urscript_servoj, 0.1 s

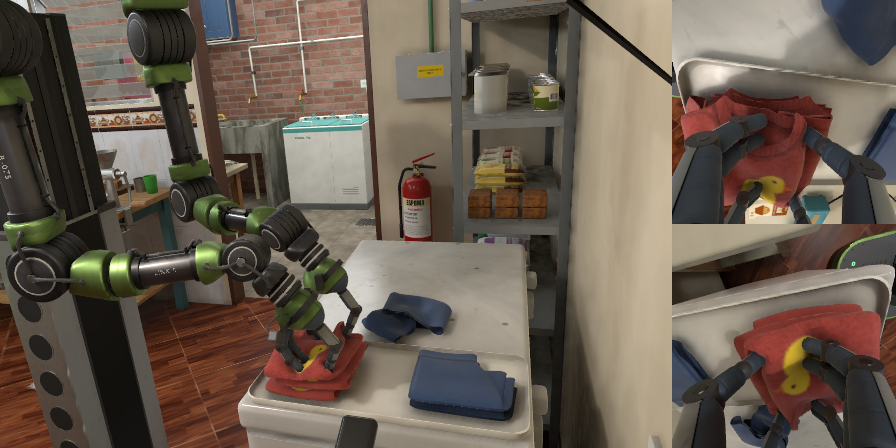R joints -17 -5 99 -12 -50 -150, 506 -90 68, 9 16 -98, -99 11 -8, 39, tips 0 -29 145, 12 28 146, -12 27 146. L joints -28 -1 95 -22 -53 -140, 505 24 66, 10 -10 -99, 99 5 10, 37, tips 0 27 144, 12 -26 146, -12 -29 146. Torso joints 777. Base. Camera 849 -861 598, -32 90 -30, 95 31 -9
servoj([-0.2973, -0.0852, 1.7348, -0.2034, -0.8811, -2.6165]) # right
rq_move(175) # right
set_thumb([0.000, -0.029, 0.145]) # right
set_index([0.012, 0.028, 0.146]) # right
set_middle([-0.012, 0.027, 0.146]) # right
servoj([-0.4929, -0.0145, 1.6561, -0.3846, -0.9267, -2.4476]) # left
rq_move(179) # left
set_thumb([0.000, 0.027, 0.144]) # left
set_index([0.012, -0.026, 0.146]) # left
set_middle([-0.012, -0.029, 0.146]) # left
set_torso([0.777])
set_base([0.000, 0.000, 0.0000])

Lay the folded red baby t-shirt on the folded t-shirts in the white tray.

servoj([-0.2975, -0.0861, 1.7358, -0.2080, -0.8800, -2.6144]) # right
set_thumb([0.000, -0.028, 0.144]) # right
set_index([0.012, 0.027, 0.146]) # right
servoj([-0.4914, -0.0152, 1.6614, -0.3839, -0.9291, -2.4506]) # left
rq_move(182) # left
set_thumb([0.000, 0.028, 0.145]) # left
set_index([0.012, -0.025, 0.145]) # left
set_middle([-0.012, -0.027, 0.146]) # left
set_base([0.000, 0.000, 0.0001])
